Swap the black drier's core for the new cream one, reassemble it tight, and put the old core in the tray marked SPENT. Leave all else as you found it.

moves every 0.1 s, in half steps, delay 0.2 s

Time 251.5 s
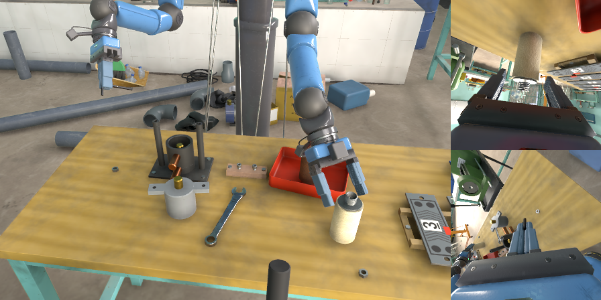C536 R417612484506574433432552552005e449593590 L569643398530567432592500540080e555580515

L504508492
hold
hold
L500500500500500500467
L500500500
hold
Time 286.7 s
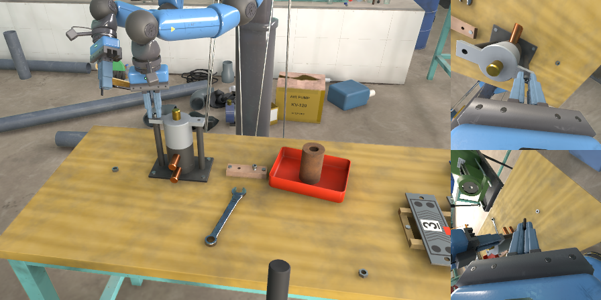C536 R417612484506574433432552552005e449593590 L453622463500600500400500509012e511567519

L502498500500562500500
L502498500500534500500
hold
hold
L500500502
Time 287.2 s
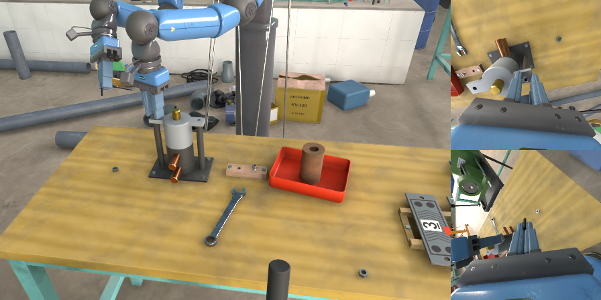C536 R417612484506574433432552552005e449593590 L454622463500600500416500555020e511567519

hold
hold
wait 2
L500498500500478500500
L500498500500450500500
L500500500500422500500
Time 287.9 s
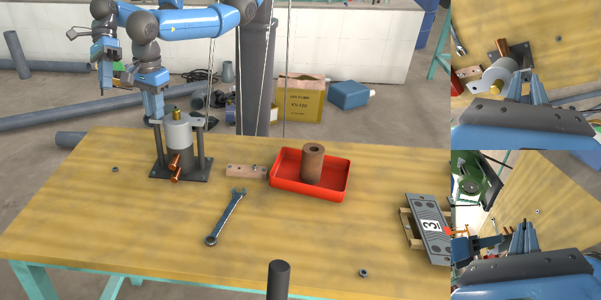C536 R417612484506574433432552552005e449593590 L454622463500600500413500549020e511567519

L500500500500402500500
L500500500500392500500
L500498500500390500500
L500498500500390500500
L500500502500390500500
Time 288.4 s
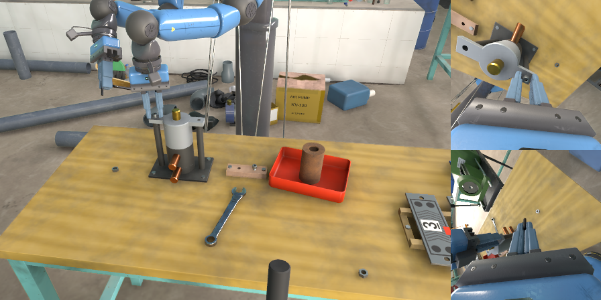C536 R417612484506574433432552552005e449593590 L453622463500600500412500452020e511567519

L500500502500390500500
L500498500500390500500
L500498500500390500500
L500500500500390500500
L500500500502390500500
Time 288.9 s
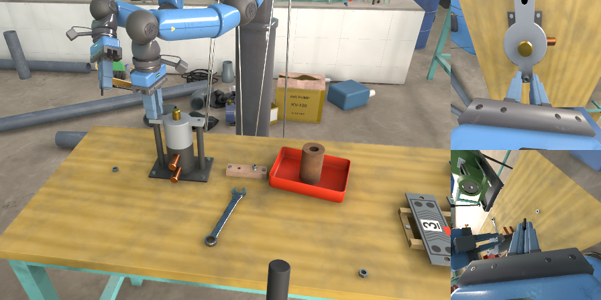C536 R417612484506574433432552552005e449593590 L453622463500600499497499400020e511568519

L500500500502390500500
L502498500500390500500
L502498502500390500500
L500500502500392500500
L500500500500392500500
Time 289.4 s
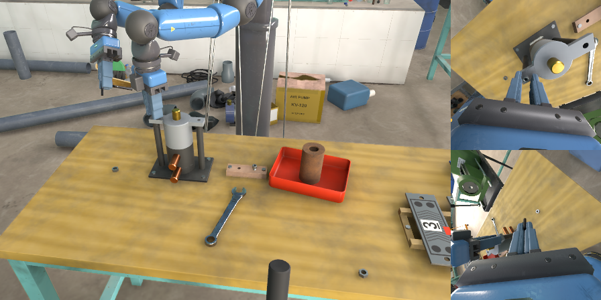C536 R417612484506574433432552552005e449593590 L453622463500600500579500439020e511567519

L500498500500390500500
L500498500500390500500
L500500500500390500500
L500500500500390500500
L500500500500390500500
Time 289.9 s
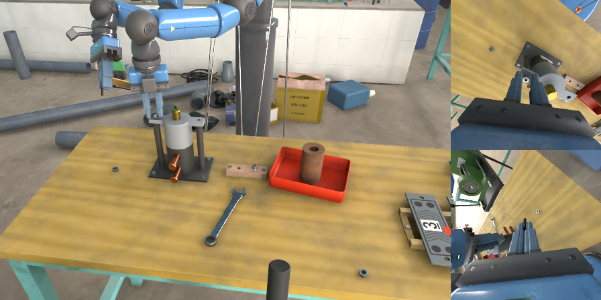C536 R417612484506574433432552552005e449593590 L453623463500600500589500546020e511567519

L500498500500390500500
L502498502500390500500
L502500502500390500500
L500500500500390500500
L500500500500394500480
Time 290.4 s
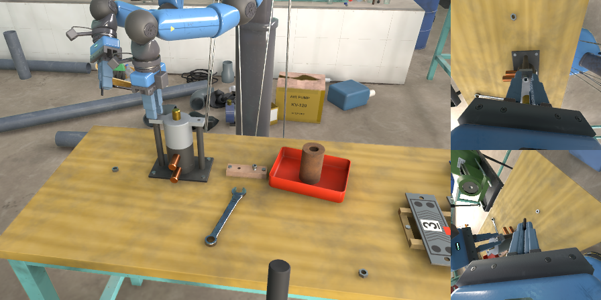C536 R417612484506574433432552552005e449593590 L453623464500600500505500600020e511567519

L500500500498412500500
L500500500498442500500
L500498500500490500500
L500498500500536500500
L500498500500574500500
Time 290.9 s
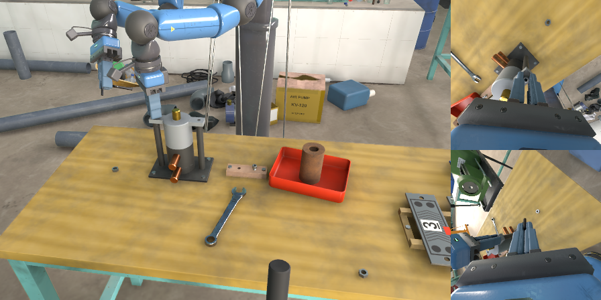C536 R417612484506574433432552552005e449593590 L453623463500600500455500589012e511567519

L500498500500600500500
L500498500500610500500
L500498500500610500500
L500498502500608500500
L500498502500610500500
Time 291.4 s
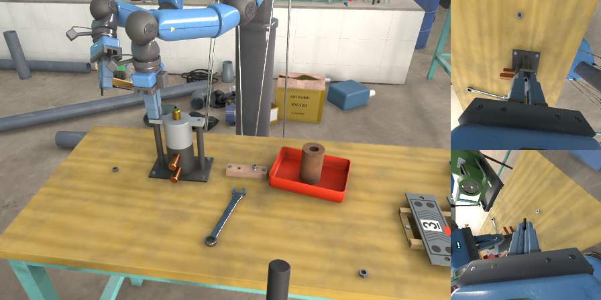C536 R417612484506574433432552552005e449593590 L453623463500600500550500587012e511567519

L500498502500610500500
L500498502500610500500
L500498502500610500500
L500498500500610500500
L502498500500610500500
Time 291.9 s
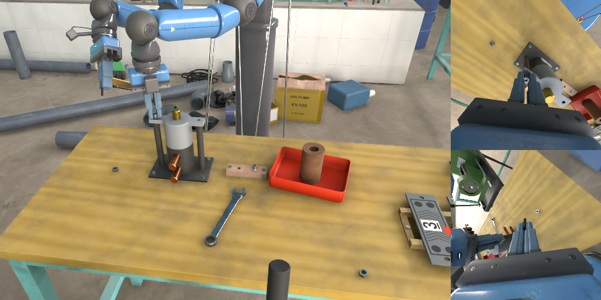C536 R417612484506574433432552552005e449593590 L453623463500600500600500501012e511567519

L502498500500610500500
L500498502500610500500
L500498502500610500500
L500498502500610500500
L502498500500608500500
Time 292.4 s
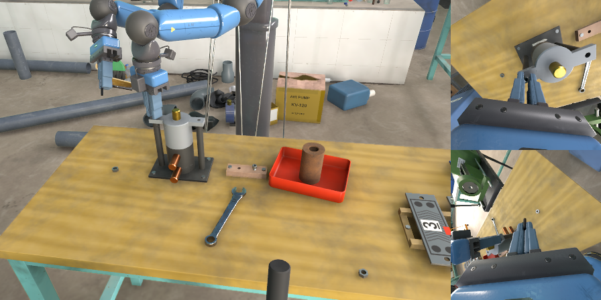C536 R417612484506574433432552552005e449593590 L453623463500600500551500414012e511567519

L502498500500610500500
L502498500500610498500
L502498500500610500500
L500498500500610500500
L500498500498610500500
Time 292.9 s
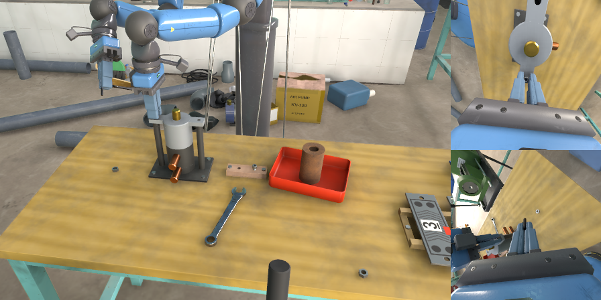C536 R417612484506574433432552552005e449593590 L453623463500600500461500408012e511567519

L500498500498610500500
L500498500500610500500
L502498500500610500500
L502498500500610500500
L500498500500606500510
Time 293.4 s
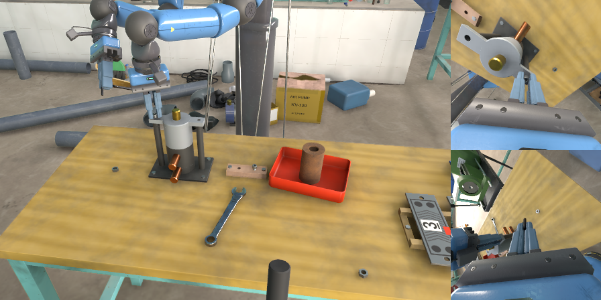C536 R417612484506574433432552552005e449593590 L453623463500600500401500488012e511567519

L500498500500586500508
L500498500500562500500
L500498500500534500500
hold
hold
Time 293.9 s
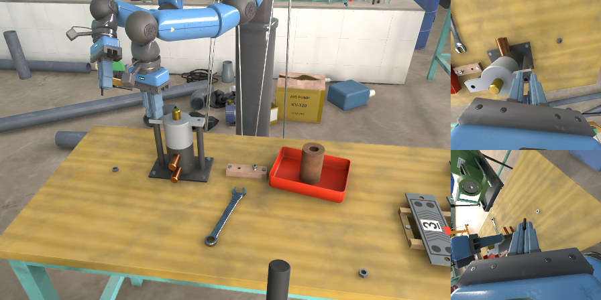C536 R417612484506574433432552552005e449593590 L453623463500600500416500554020e510567519

L502500502500500500500
hold
hold
hold
L500500500500476500500
L500500500500450500500
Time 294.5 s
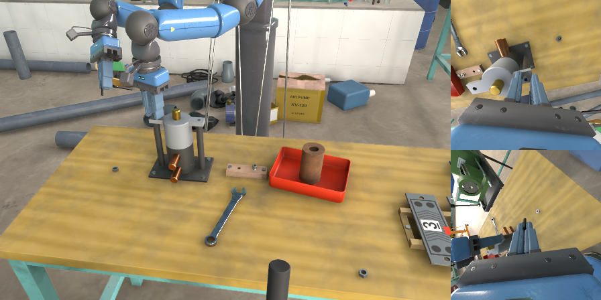C536 R417612484506574433432552552005e449593590 L453623463500600500416500555020e511567519

L500500500500422500500
L500500500500402500500
L500498500500392500500
L500498500500390500500
L500500500500390500500
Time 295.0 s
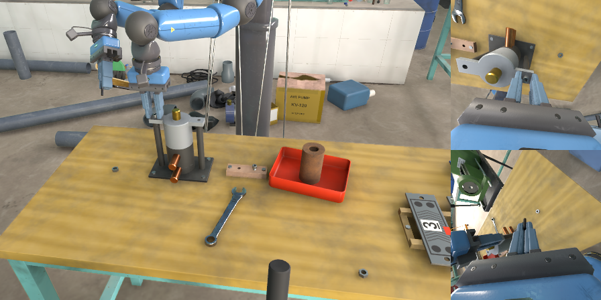C536 R417612484506574433432552552005e449593590 L453623463500600500400500492020e510567519

L500500502500390500500
L500498502500390500500
L500500500500390500500
L500500500500390500500
L502498500500390500500
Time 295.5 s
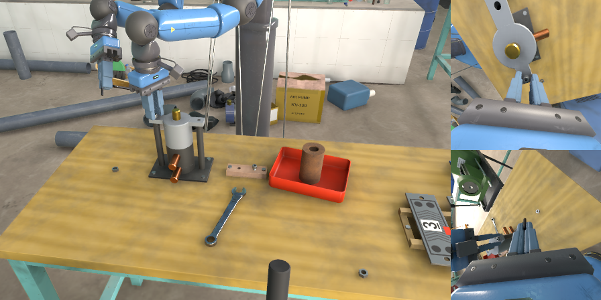C536 R417612484506574433432552552005e449593590 L453623463500600500457500410020e511567519

L502498502500390500500
L500500500500392500500
L500500500500392500500
L500498500500390500500
L500498500500390500500
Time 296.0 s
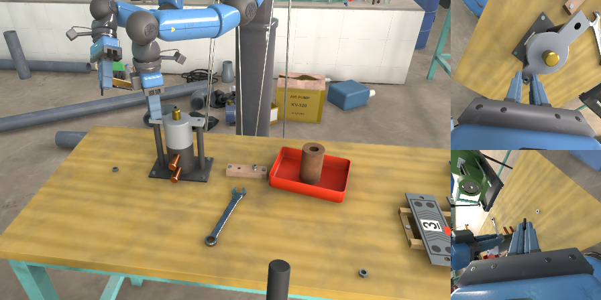C536 R417612484506574433432552552005e449593590 L453623463500600500556500417020e511567519

L500500500500390500500
L500500502500390500500
L500498502500390500500
L500498500500390500500
L500500500500390500500
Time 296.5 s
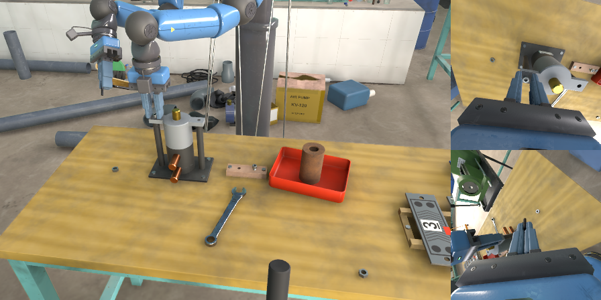C536 R417612484506574433432552552005e449593590 L453623464500600500599500517020e510567519

L500500500500390500500
L500500500500390500500
L502500500500390500500
L502500502500390500500
L500500502500390500500
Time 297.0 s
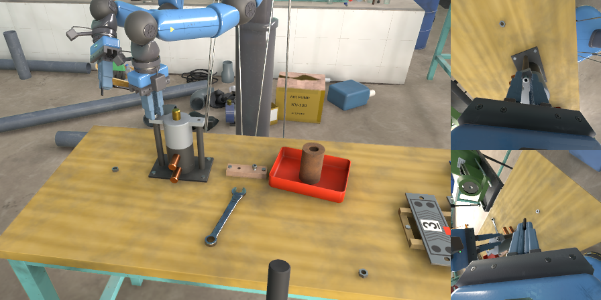C536 R417612484506574433432552552005e449593590 L453623463500600500535500594020e510567519

L500498500498394500480
L500498500498412500500
L500500500500442500500
L500500500500490500500
L500500500500536500500
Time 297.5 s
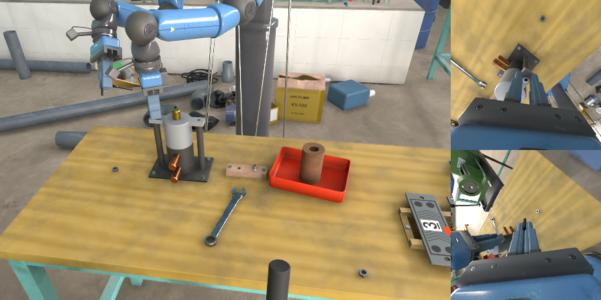C536 R417612484506574433432552552005e449593590 L453623463500600500456500590012e510567519

L500500500500576500500
L500500500500600500500
L500500500500608500500
L500500500500610500500
L500500500500610500500
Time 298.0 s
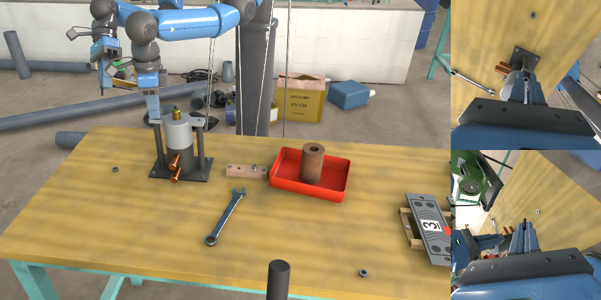C536 R417612484506574433432552552005e449593590 L453623463500600500510500599012e510567519

L500500500500610500500
L500500502500610500500
L500500502500610500500
L500500502500610500500
L500500502500610500500
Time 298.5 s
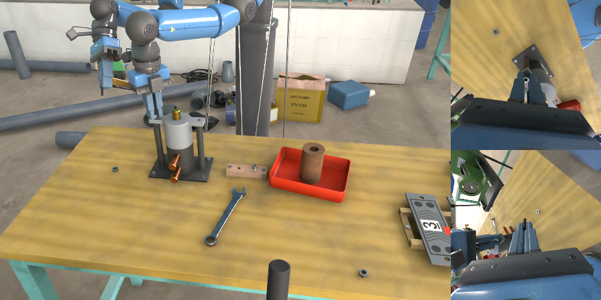C536 R417612484506574433432552552005e449593590 L453623463500600499591500541012e511567519

L500500502500610500500
L500500502500610500500
L500500502500610500500
L500500502500610498500
L502500502500610498500
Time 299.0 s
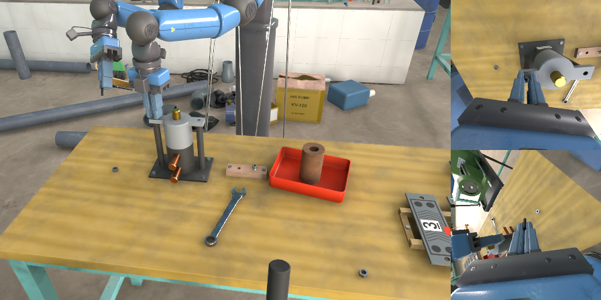C536 R417612484506574433432552552005e449593590 L453623463499600500575500434012e511568520

L502500500500610500500
L502500500500610500500
L500500500500610500500
L500500500500610500500
L500500500500610500500
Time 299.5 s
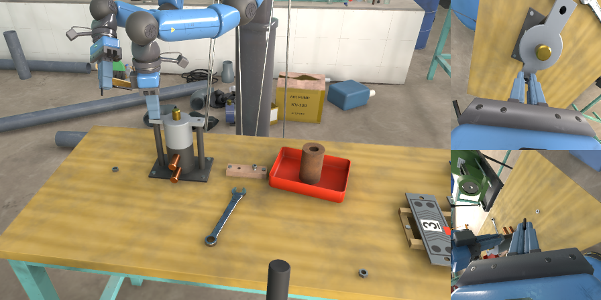C536 R417612484506574433432552552005e449593590 L453623463500600500491500400012e511567519

L500500500500608500500
L500500500500610500500
L500500500500610500500
L500500500500610500500
L500500500500610500500
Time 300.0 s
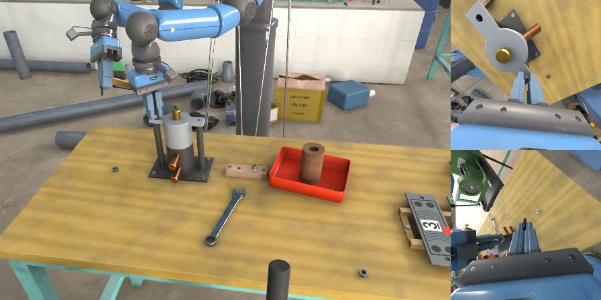C536 R417612484506574433432552552005e449593590 L453623463500600500409500458012e511567519

L500500500498606500510
L500500500498586500508
L500500500500562500500
L500500500500534500500
L500498500500512500500
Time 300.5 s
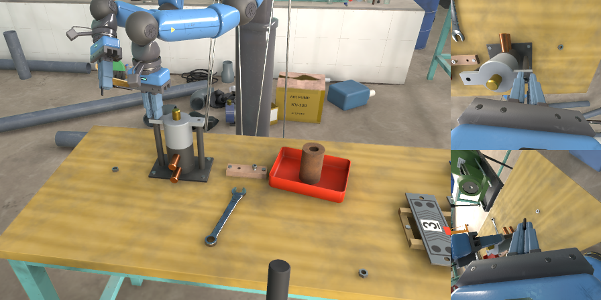C536 R417612484506574433432552552005e449593590 L453623463500600500411500546017e511567519

hold
hold
hold
hold
L502484500500484500500
L504468498500464500500
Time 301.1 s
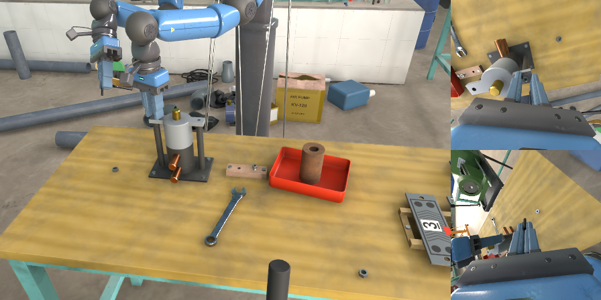C536 R417612484506574433432552552005e449593590 L453623463500600500416500555020e511567519

L514464487500442500500
L529466473500422500500
L554476454500410500500
L578486445500406500500
L595496461500404500500
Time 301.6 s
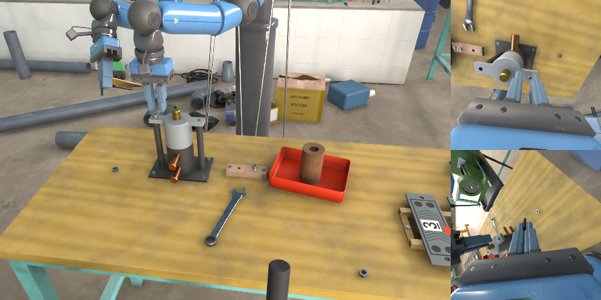C536 R417612484506574433432552552005e449593590 L460615457500600500400500498020e513567516

L605502488500406502500
L608506510498406502500
L607506520498406502500
L607514518498406502500
L606524510498404502500
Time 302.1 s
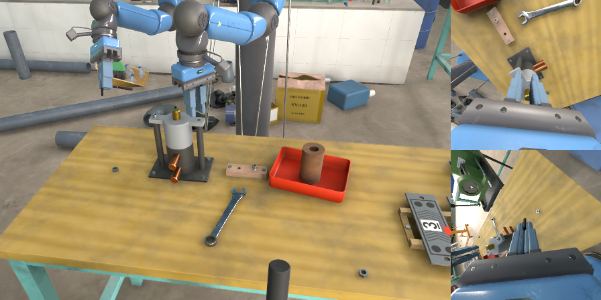C536 R417612484506574433432552552005e449593590 L491615455498600498447497415020e530579520

L602538502502402500500
L596550495506402500500
L584564493506404498500
L568578492504408498500
L542590496502414498500
